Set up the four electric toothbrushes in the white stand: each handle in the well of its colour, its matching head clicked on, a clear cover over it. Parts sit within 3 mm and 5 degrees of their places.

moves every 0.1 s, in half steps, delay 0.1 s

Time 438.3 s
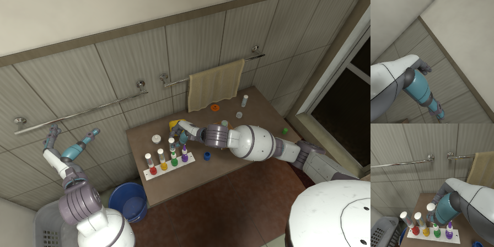C555 R476712377439578485473497596009t522538653i523581654m508555579e626714356 L400643348511509599599497489119t521513652i530370654m506370654e456737242

R500546500e510514482
R500536500
R501530498
R500522500
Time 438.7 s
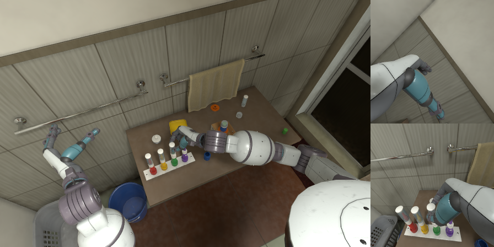C555 R475721377439578485473497596009t522538653i523581654m508555579e628716352 L400643348511509599599497489119t521513652i530370654m506370654e456737242

R500516500
R500512500
R500508500
R500504500
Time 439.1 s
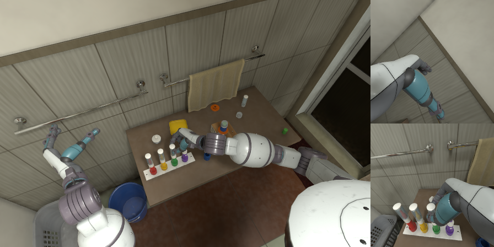C555 R475725377439578485473497596009t522538653i523581654m508555579e629717351 L400643348511509599599497489119t521513652i530370654m506370654e456737242

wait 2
R500500500t500504499i500496499
Rt499500500i500500501
R500498500t500499500i500501500
hold
R504494501t500499500i500501499
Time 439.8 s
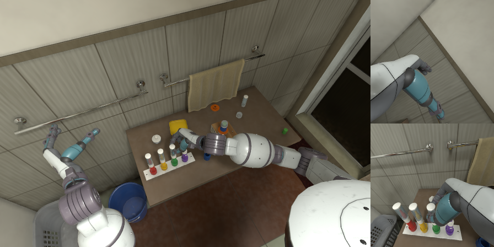C555 R475725377439578485473497596012t522536653i523582655m508555579e629717351 L400643348511509599599497489119t521513652i530370654m506370654e456737242

R511486502t500499500
R522474507t500495500i499505500m500500501
R532466510t500490500i499509500m500499507
R544462518500504500500t500490500m500498509e537476513
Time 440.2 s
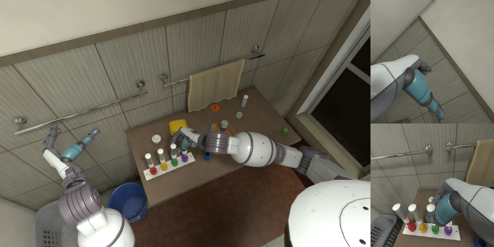C555 R479721378439578485474497596016t521534653i523585654m508555579e632715352 L400643348511509599599497489119t521513652i530370654m506370654e456737242

R554462527500508500500m500499509e548474511
R568468539501512503500i500501501m500501507e559474502
R579476547501516503500m500501505e569476494
R586486554501518503500i500499500
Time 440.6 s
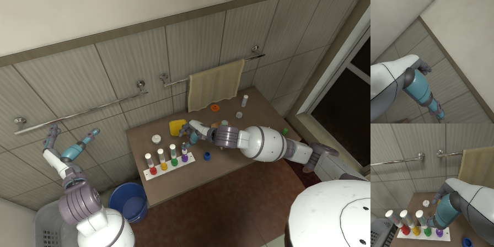C555 R491714385437577490480497598027t521525653i522592655m508554590e644710353 L400643348511509599599497489119t521513652i530370654m506370654e456737242

R589492558501520503500m500500502
R589496561501522503500e570480482
R588502560502522501500e567478480
R585506563502524501500e563480478
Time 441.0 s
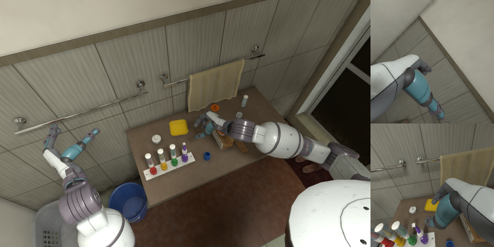C555 R512712399434575501497496600027t521525653i522591654m508554593e659706349 L400643348511509599599497489119t521513652i530370654m506370654e456738242

R585508563501524503500e557480476
R587514564501524503500e554482474
R585516563501524503500e550484473
R584516562501524503500e546484476
